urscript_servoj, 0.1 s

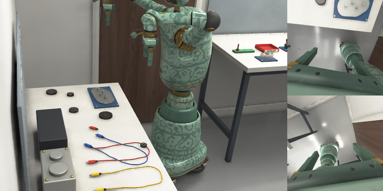R joints 126 46 -94 97 156 -128 98, 492 -245 248, 0 0 -100, 0 -100 0, 110. L joints 27 128 -7 118 158 -100 49, 342 423 250, 0 0 -100, 0 -100 0, 110. Torso joints 265. Base. Camera 711 2139 948, -18 -87 -46, -98 17 7
servoj([2.2078, 0.8061, -1.6370, 1.6932, 2.7156, -2.2380, 1.7155]) # right
rq_move(0) # right
servoj([0.4727, 2.2315, -0.1278, 2.0588, 2.7641, -1.7501, 0.8484]) # left
rq_move(0) # left
set_torso([0.265])
set_base([0.000, 0.000, 0.0000])

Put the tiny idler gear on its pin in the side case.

servoj([2.2088, 0.8045, -1.6379, 1.6929, 2.7168, -2.2384, 1.7168]) # right
servoj([0.4717, 2.2311, -0.1282, 2.0563, 2.7656, -1.7517, 0.8470]) # left
set_base([0.018, 0.034, -0.0552])
